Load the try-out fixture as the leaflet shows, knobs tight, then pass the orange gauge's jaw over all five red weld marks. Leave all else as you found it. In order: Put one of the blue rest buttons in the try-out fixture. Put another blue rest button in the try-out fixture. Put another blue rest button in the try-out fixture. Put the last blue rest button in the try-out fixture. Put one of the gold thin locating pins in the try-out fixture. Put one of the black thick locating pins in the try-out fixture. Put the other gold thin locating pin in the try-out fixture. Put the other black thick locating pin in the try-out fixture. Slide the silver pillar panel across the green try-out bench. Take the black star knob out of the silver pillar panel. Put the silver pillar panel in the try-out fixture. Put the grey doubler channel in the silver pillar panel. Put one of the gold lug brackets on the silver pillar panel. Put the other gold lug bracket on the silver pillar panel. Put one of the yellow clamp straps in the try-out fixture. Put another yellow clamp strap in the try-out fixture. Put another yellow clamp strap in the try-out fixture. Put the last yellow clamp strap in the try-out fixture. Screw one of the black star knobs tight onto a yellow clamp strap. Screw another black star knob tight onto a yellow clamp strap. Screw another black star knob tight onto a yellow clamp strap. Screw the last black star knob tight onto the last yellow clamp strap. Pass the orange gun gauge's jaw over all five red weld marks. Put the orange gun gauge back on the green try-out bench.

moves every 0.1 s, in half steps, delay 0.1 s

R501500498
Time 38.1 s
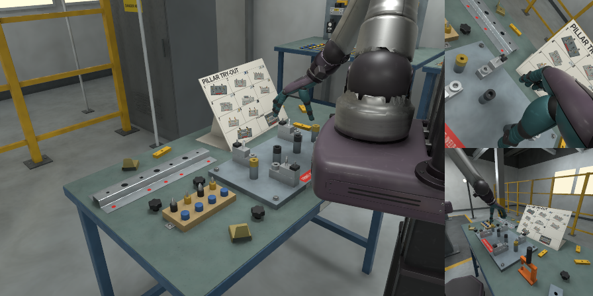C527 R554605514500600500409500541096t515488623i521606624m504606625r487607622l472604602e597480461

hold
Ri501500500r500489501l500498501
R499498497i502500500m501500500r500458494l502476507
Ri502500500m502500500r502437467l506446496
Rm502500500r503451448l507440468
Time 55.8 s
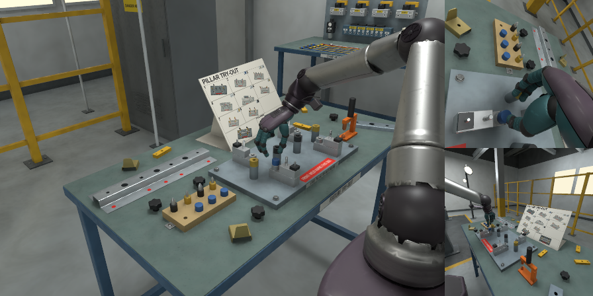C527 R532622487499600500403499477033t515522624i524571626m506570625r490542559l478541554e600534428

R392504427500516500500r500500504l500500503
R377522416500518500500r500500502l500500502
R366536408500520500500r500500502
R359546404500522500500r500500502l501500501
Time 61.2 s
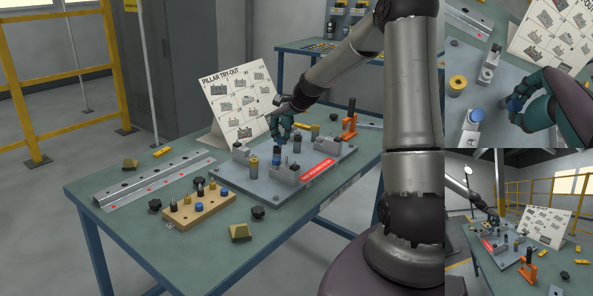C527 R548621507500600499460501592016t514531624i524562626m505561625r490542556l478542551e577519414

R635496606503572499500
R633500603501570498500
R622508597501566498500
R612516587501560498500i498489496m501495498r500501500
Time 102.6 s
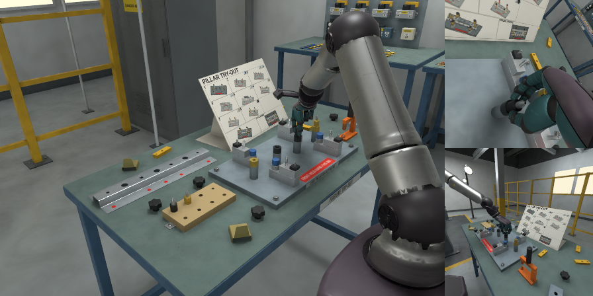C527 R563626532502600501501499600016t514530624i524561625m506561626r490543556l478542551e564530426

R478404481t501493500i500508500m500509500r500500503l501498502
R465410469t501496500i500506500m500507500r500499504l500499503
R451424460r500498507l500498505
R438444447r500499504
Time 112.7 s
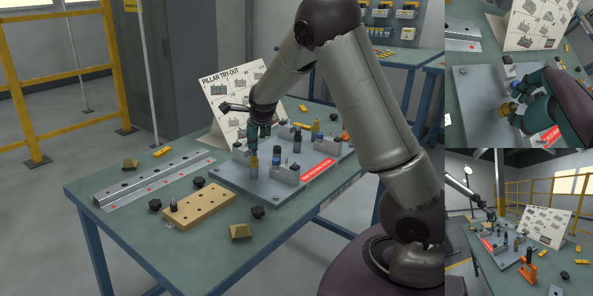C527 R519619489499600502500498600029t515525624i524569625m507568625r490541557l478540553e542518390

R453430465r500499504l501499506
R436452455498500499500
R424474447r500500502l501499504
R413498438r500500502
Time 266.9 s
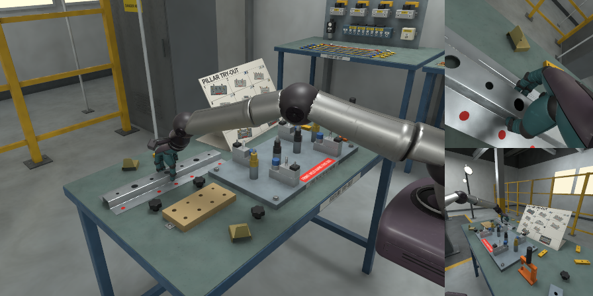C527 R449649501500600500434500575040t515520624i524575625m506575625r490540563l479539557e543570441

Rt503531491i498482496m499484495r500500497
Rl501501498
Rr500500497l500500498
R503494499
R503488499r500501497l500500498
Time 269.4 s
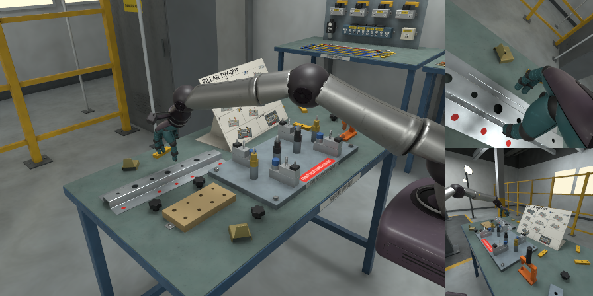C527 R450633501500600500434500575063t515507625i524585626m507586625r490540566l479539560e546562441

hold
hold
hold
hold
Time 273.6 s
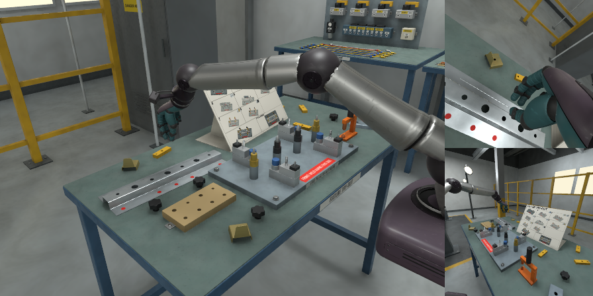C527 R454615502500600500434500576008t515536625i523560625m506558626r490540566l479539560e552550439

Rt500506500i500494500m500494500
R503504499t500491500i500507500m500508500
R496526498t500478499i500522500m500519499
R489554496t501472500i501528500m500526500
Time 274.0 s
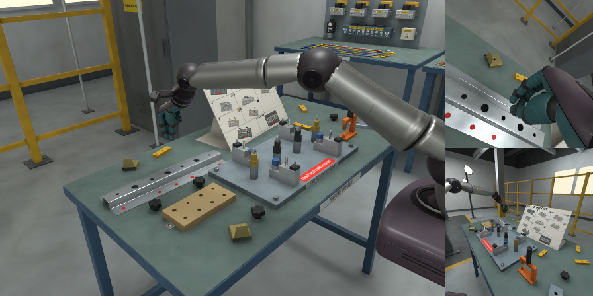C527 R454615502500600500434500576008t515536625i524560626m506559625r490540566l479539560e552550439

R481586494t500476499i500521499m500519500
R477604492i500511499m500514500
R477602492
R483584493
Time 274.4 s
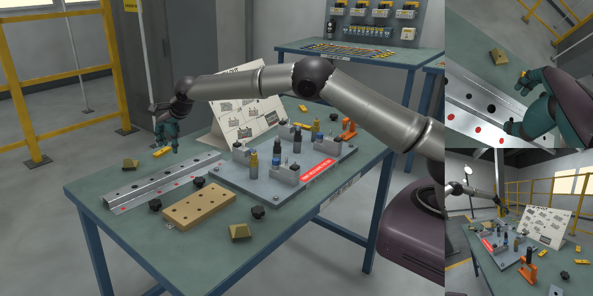C527 R451628501500600500434500576061t515509624i524585625m506584625r490540566l479539560e547559440

R489552494
hold
hold
hold
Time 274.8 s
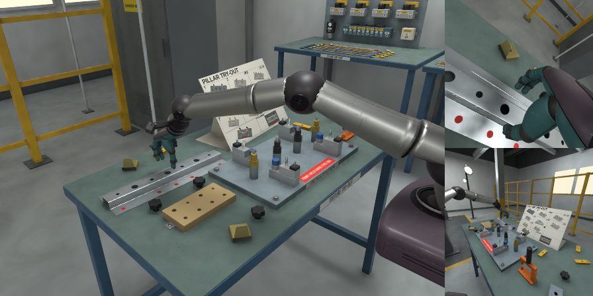C527 R449637500500600500434500575064t515507624i524586625m506586625r490540566l479539560e545563440

hold
hold
R504498502
R505498503
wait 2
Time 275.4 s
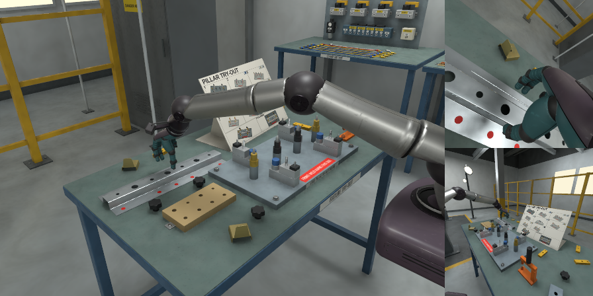C527 R449637500500600500434500576064t515507624i524586625m506586625r490540566l479539560e545563440

hold
R503522499500498500500t500503500i500497500m500498500
R501546498t500506500l500500499
R501566498t500510500i499495500m500496499r500500498l500501498
R501568498t500504500i500498500m500498500r499500500l500501500
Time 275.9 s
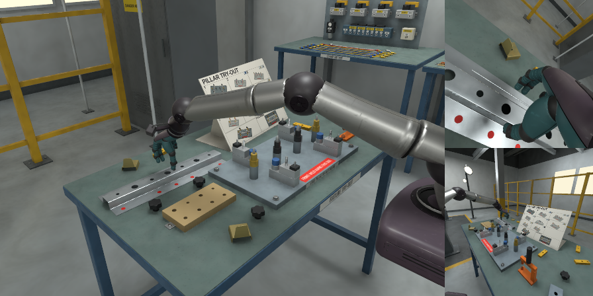C527 R449641500500600500434500575057t515511624i524583625m506584625r490540566l479539559e545566440

R503550499t501512499i499493500m500493499r500500499l500500499
R504532500t500503500i500495500m500496500r500500501l500500501
Rt500503500i500495500m500496500
Rt500497501i501496500m500496501
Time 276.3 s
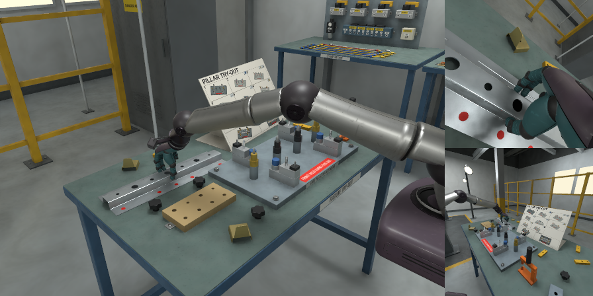C527 R449649500500600500434500575045t515518624i523577625m506578625r490540565l478539559e543569441

Ri500499500
R503498499i500501500m500496500
Rt500507499i499497500
Rt501519497i499491499m500492498r500500498l501500498
Rt502529493i499485498m500487496r500500497
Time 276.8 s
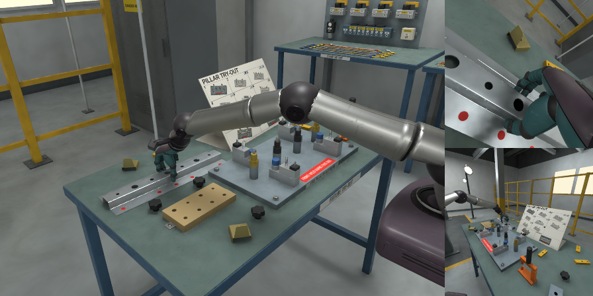C527 R449649500500600500434500575043t515518624i523575625m506575625r490540566l478539559e543569441

Rt502530492i499485497m499485495r500500497l501500497
R503498499t503531491i499483496m499483495r500500497
Rr500500497l500500498
Rr500500497l500500498
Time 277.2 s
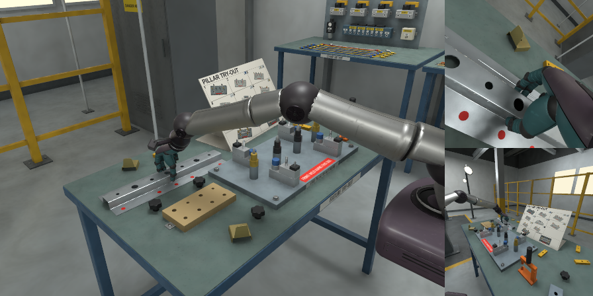C527 R449649500500600500434500575040t515519624i524574625m506574625r490540562l479539556e543569440

Rt503532490r500500497l500500498
hold
Ri498483496r500501497l500501498
R503496499
R503494499
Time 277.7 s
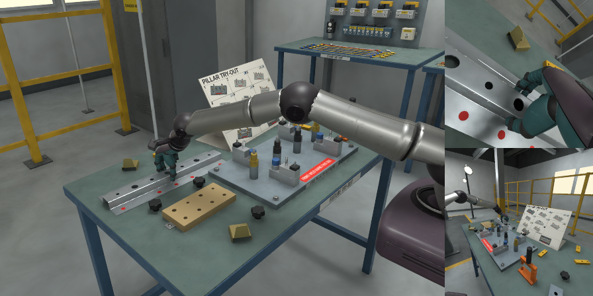C527 R449649500500600500434500575040t515520624i524574625m506574625r490541558l479540553e543569440

R503476499r500501499l500501498
R504448500
R506404501
R510352503r499501499
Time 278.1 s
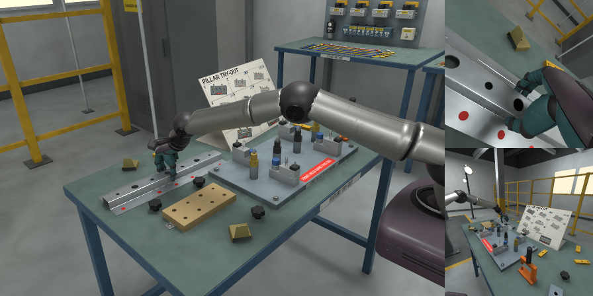C527 R449647500501600500434501575039t515520624i523574625m506574626r490542557l478541551e544566440

R519326503t502532490i499482496m500483494
R529350505t501510497i500492499m500492499r500501499
R537370507t497483508i501505503m501504505r500498510l501498509
R532414504t498485508i501503503m501504505
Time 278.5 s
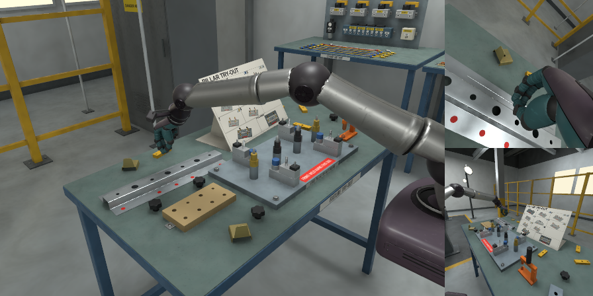C527 R451622501499600500434499575000t517549617i523558623m506555621r490542556l478541551e550553439

Rt498489506i501501502m500501503
R512484500t499500502i500497501m500497501l500500502
Rt500504500i500495500m500496500
Rt500505500i500495500m500495500
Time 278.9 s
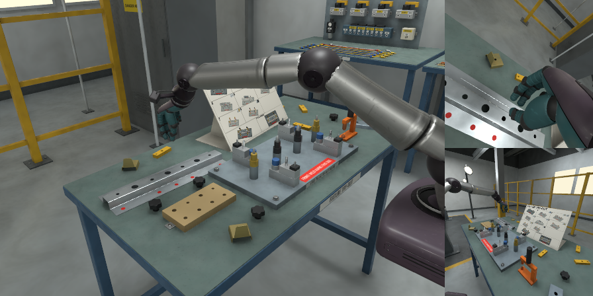C527 R454614501500600500434500575007t515536624i524559626m506557625r490540566l479539560e552550439

Rt500504500i500494500m500495500
R503504499t500490500i500509500m500510500
R496526498t500477500i500518500m500523500
R490554497t500470500i501531500m500529500
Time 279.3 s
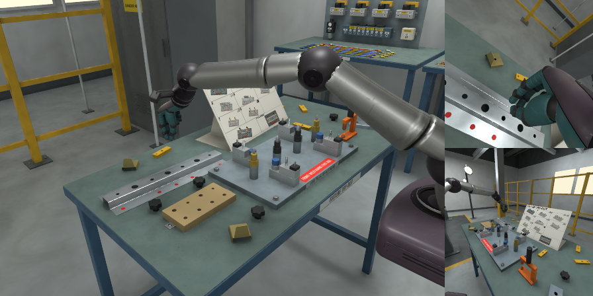C527 R455615501500600500434500575010t515535624i524559626m506559625r490540566l479539560e552550439

R481586494500502500500t500477500i500523500m500522500
R477604492
R477602492
R483584493
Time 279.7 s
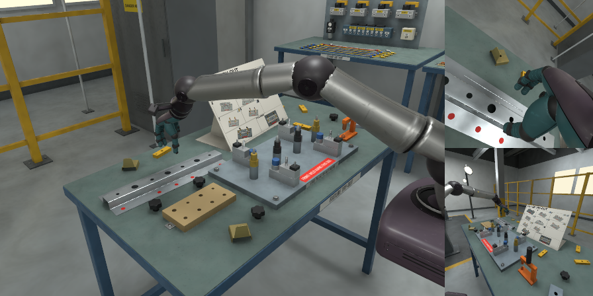C527 R451628501500600500434500575063t515508625i524586626m507586625r490540566l479539560e547558439

R490552497
hold
hold
hold
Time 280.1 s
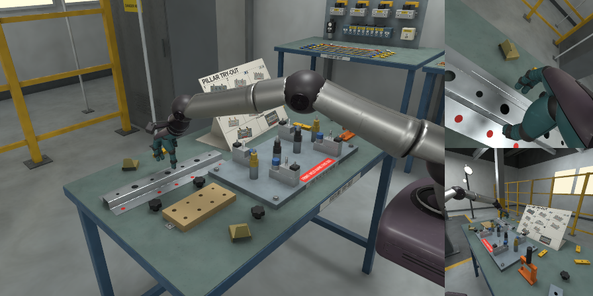C527 R449636500500600500434500576064t515507624i524586626m507586625r490540566l479539560e545562440

R504524500t500503500i500499500m500498500
R503548499t500504500
R503568499t500512499i499496499m500495499r500500498l500500498
R503570499t500505500i500496500m500495500r501500500l501500500
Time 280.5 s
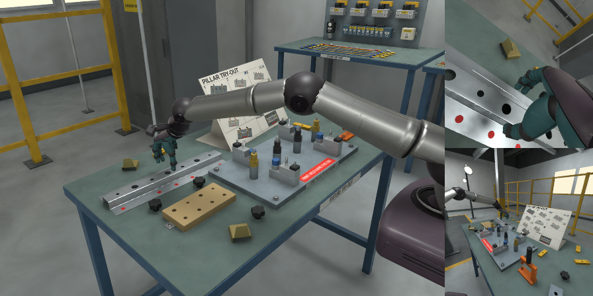C527 R449641500500600500435500576060t515510624i524585626m506585625r490540566l479539560e544565440

R503552499t500504500i500495500m500495500r500500501
R504532500t500503500i500495500m500496500l500500501
Ri500495500m500495500
Rt500503500i500495500m500495500
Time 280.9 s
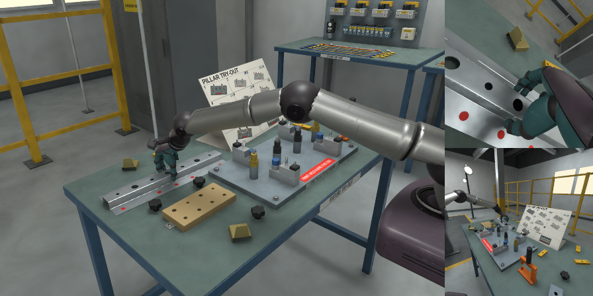C527 R449649500500600500434500576047t515517624i523579625m506578625r490540566l479539560e543569440

Rt500499500i500495500m500495500
Ri500498500m500501500
Rt501511498i500495499m500495498r500500499l501500499
Rt502523495i499489498m499489497r500500497l501500497
Rt502531492i498484497m499485496
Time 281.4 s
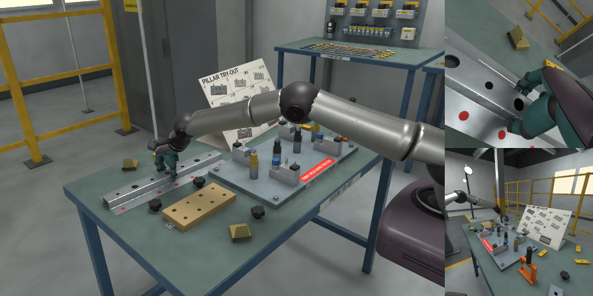C527 R449649500500600500434500576041t515519624i524575625m506575625r490540565l479539559e543569440

R503498499r500500497l501500497
Rt503530491i499483496m500484495r500500497l501500497
Rt503530491
Rr500500497l500500498
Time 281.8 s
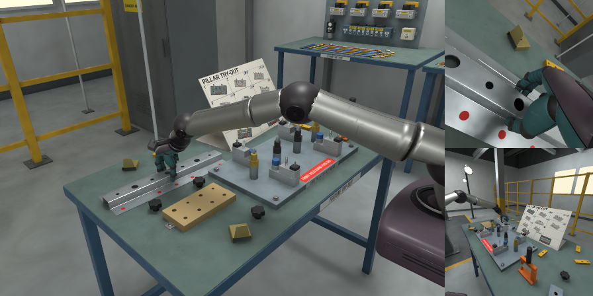C527 R449649500500600500435500576040t515520624i524575625m507575625r490540561l479539555e543569440

hold
Rr500501497l500500498
R503496499
R503488499
R503462499r500501498l500501499
R504430500
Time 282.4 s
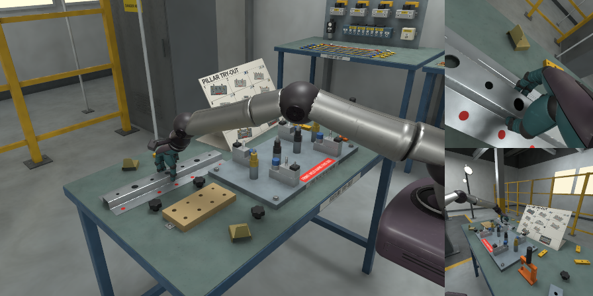C527 R449649500501600500435501576040t515520624i524575625m507575625r490541557l479540552e543568440

R508378502
R514338503m499486496r499501499l500501499
R526344503t501516494i499490498m499490498r499502499
R533356507t500507498i499493499m500493499l500501499
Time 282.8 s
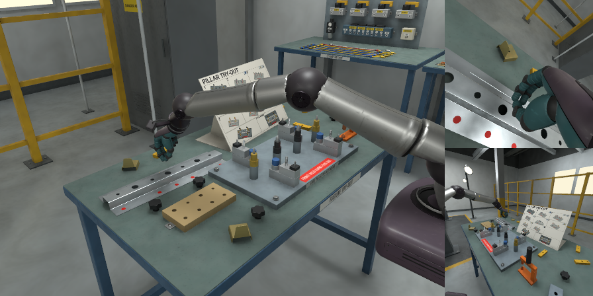C527 R451628500499600500435499576000t518549616i523558622m506559621r490542556l478541551e547558439

R536390506t497484509i501505504m501503505r500498510l501498509
R529432505t498485508i501504503m501504505
Rt498490506i501501502m500501504
Rt500501502i500496501m500496501l500500502
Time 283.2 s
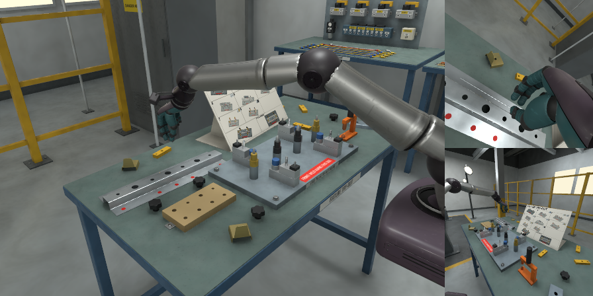C527 R455615501500600500434500576010t515536624i524561625m507559625r490540566l479539560e552550439

Rt500505500i500495500m500495500
Rt500506500i500494500m500494500
R501506498t500489500i500508500m500510500
R496528498t500476500i500518500m500523500
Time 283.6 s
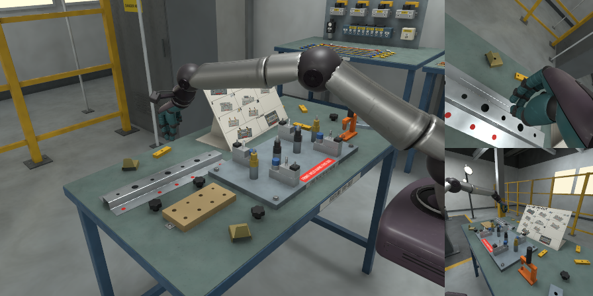C527 R455615501500600500434500576003t515539625i524557626m507556626r490540566l479539560e552549439

R489556496t501472500i500524500m500529500
R481588494t500478500i500519500m500521500
R477604492i500513499
R477600492
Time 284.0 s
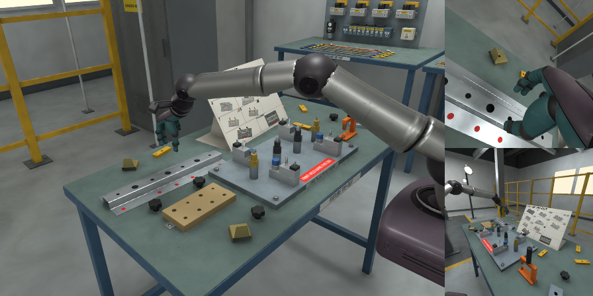C527 R452626500500600500434500576060t515509625i524583626m507585626r490540566l479539560e548556439

R482580495
R490548497i500501500
hold
hold
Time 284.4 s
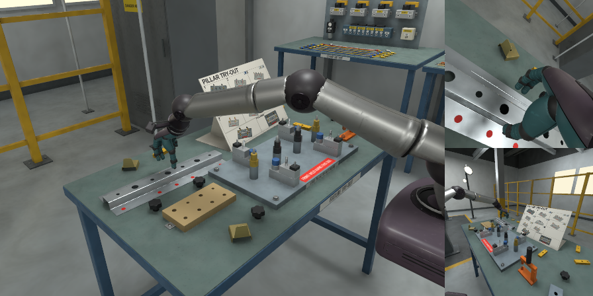C527 R449637500500600500434500576064t515507625i524586625m507586626r490540566l479539560e546562439

hold
R503524499t500501499i500497500m500497499
R503548499t500503499
R504568500t500500499i500499500m500499500
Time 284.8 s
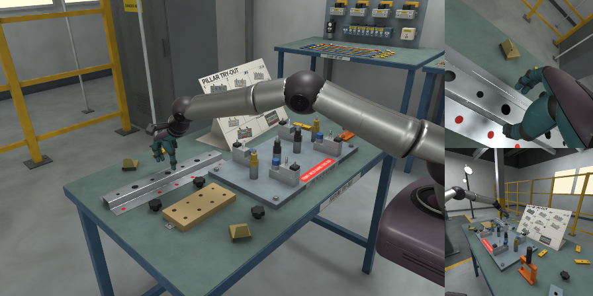C527 R449639500500600500434500576060t515509624i524584625m507584625r490540566l479539560e545564440

R504568500t500506500i500495500m500496500r500500499l500500499
R504550500r501500500l501500500
R503530499i500495500m500495500
Rt500504500i500495500m500495500r500500501
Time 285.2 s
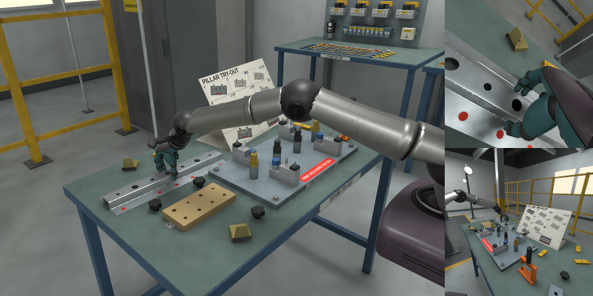C527 R449649500500600500434500576050t515514624i524579625m507580625r491540566l479539560e544568440

Rt500504500i500495500m500495500
Rt500504500i500495500m500495500
Rt500504500i500501500m499500500
Rt500502500i500499500m500499500
Rt501514498i499493499m500493498r500500498l500500498
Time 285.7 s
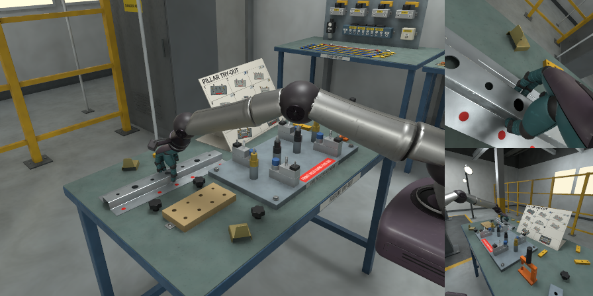C527 R449649500500600500434500576043t515518624i524576625m506576625r490540566l479539560e543568440

Rt502525494i499486497m500487496r500500497l500500497
Rt502530491i498484496m499484495r500500497
Rt502529492r500500497l501500497
Rt503530491i499483496m499484495r500500497
Rr500500497l501501498
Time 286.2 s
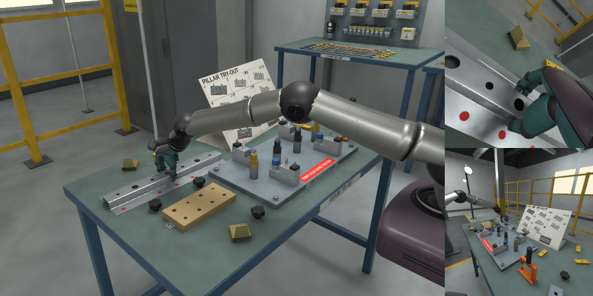C527 R449649500500600500434500576040t515520624i523575625m506575625r490540562l479539556e543568440

Rt503530491r500500497l500500498
hold
R503496499r500501497l500500498
R504488500
R504464500
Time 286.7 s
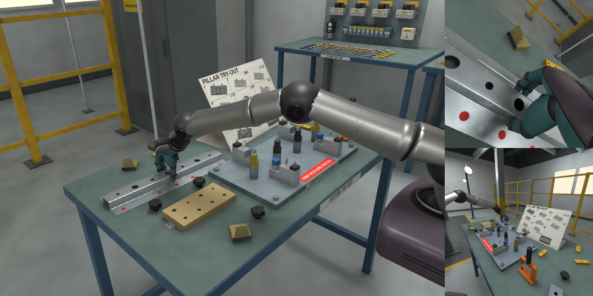C527 R449649500500600500435500576040t515520624i524575625m506575625r490540558l479539553e543568440

R504430500i498483497r499501499l500501499
R508378502
R512338502
R526344503t501516494i499490497m500490498r500501499l500501499
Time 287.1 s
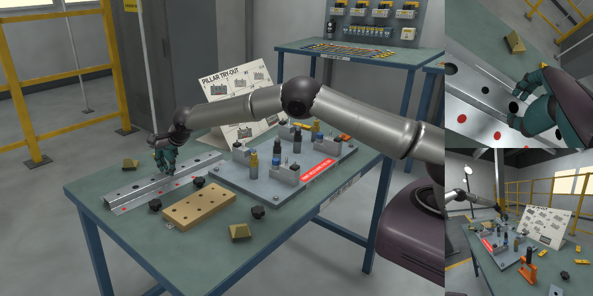C527 R449638500499600500434499576002t517544618i522560623m505561621r490541557l479540552e546560439

R533356507t500507499i499493499m500493500
R537388507t498484508i501504503m501504505r500499509l501498508
R529430505t498485508i502504503m501504505r500498510
Rt498490506i501501502m501501504
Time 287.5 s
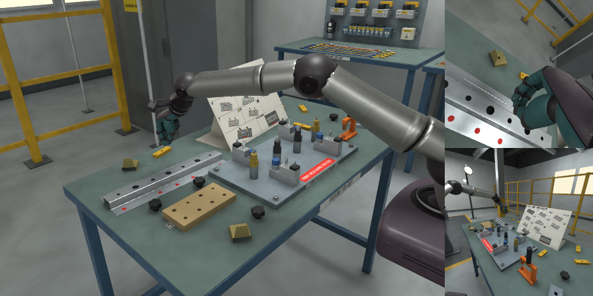C527 R454616501500600500435499576002t516542621i523559624m506558623r490541561l479539556e552550439

Rt499500502i501497501m500497501l500500502
Rt500505500i500495500m500495500
Rt500506500i500494500m500494500
R501506498t500489500i500508500m500510500
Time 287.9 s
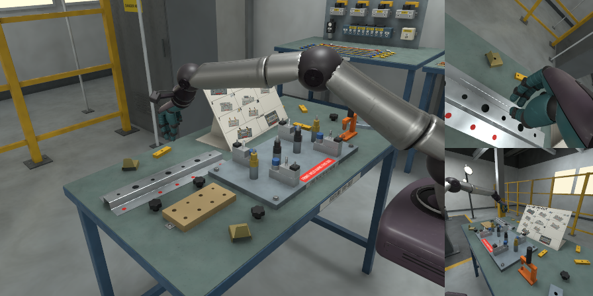C527 R455614501500600500434500576002t515539624i524557626m506556625r490540566l479539560e552549439

R496528498t500475500i500518500m500523500
R489558496t500469500i500524500m500529500
R482588495i500519500m500521500
R476606494i500513499
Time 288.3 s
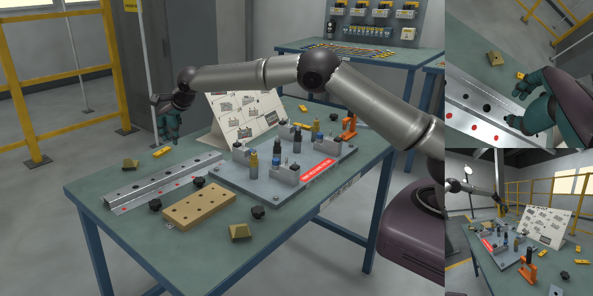C527 R454619501500600500435500576049t515514625i524577626m507580626r490540566l479539560e550553439

R479602493
R482582495
R492548498i500501500
R498522499
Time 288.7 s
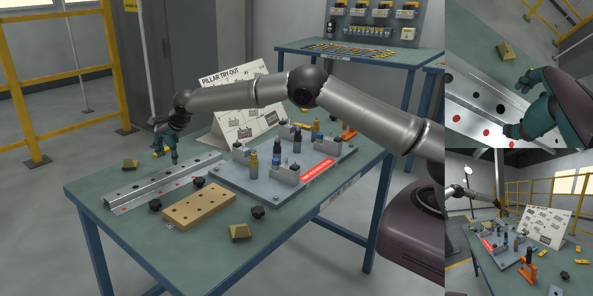C527 R450635500500600500434500576064t515507625i524586625m507586626r490540566l479539560e546561439

hold
hold
hold
R503522499i500499501m500499500
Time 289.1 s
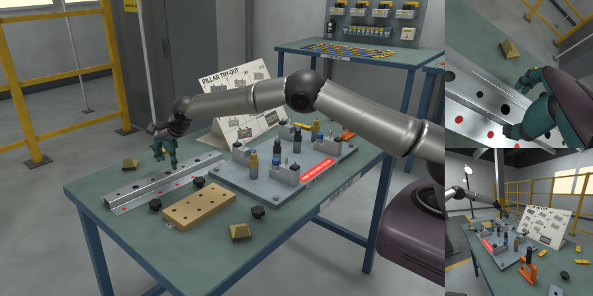C527 R450637500500600500434500576064t515507625i524586625m507586626r490540566l479539560e546562439

R503546499500498500500t501507500i499496500m500496499r500500499l500501499
R503566499t500504500i500497500m500497500r500501500l500501500
R503568499t500506500i500497500m500496500r500500499l500500499
R504552500i500496500m500496500r500500501l500500501
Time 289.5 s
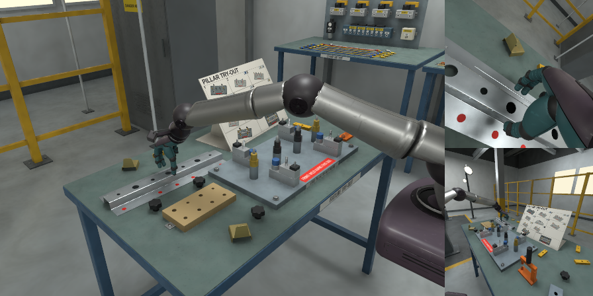C527 R450645500500600500434500575056t515512625i524583625m506583625r490540566l479539559e544566440

R504532500t500503500i500495500m500495500
Rt500503500i500495500m500495500
Rt500504500i500495500m500495500
Rt500504500i500495500m500495500
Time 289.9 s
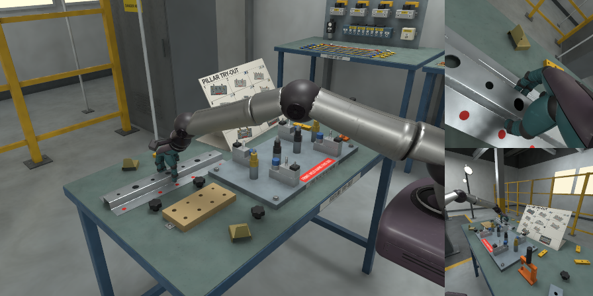C527 R450649500500600500434500575046t515516625i524577626m506577625r490540567l478539560e544568440

Rt500504500i500499500m499500500
Rt500502500i500498500m500499500
Rt501514497i499493499m500493498r500500498l501500498
Rt502525493i499486497m500487496r500500497
Rt502531491i498483496m499484495r500500497l501500497
Rt502529491r500500497
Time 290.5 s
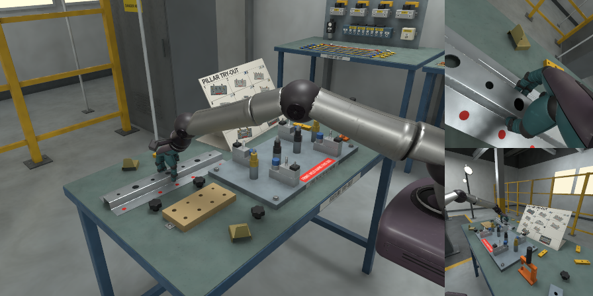C527 R450649500500600500434500575040t515520624i524575625m506575625r490540564l479539558e544568440

Rt502530491i498482496m499483495r500500497l501500497
Rt503530491r500500497
Rr500500497l500500498
Ri499483496r500500497l500500498
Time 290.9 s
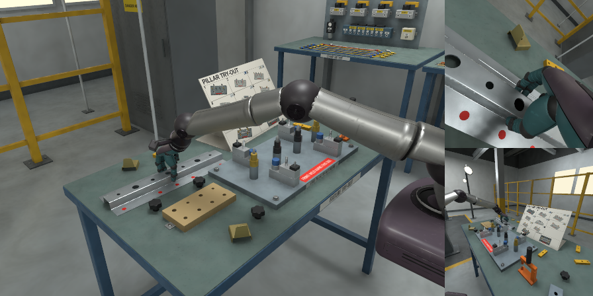C527 R450649500500600500434500575040t515520624i523575625m506575625r490540560l479539555e544568440

R503494499
R503488499m500484495r500501498l500501498
R503462499
R504428500
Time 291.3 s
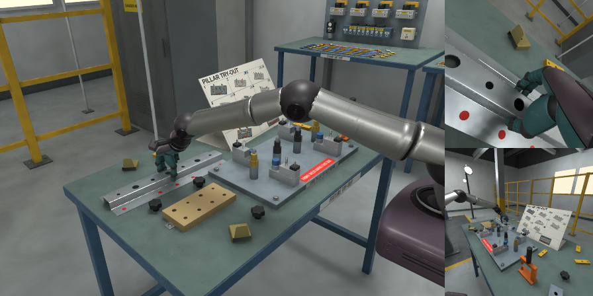C527 R450649500501600500434501575040t515520624i524575625m506575625r490541558l479540552e544567440

R508378502r500501499l500501499
R514340503
R525346505t501515494i499490498m500491498r499501499l500501499
R531356506t500507498i500493499m500493499r499501499
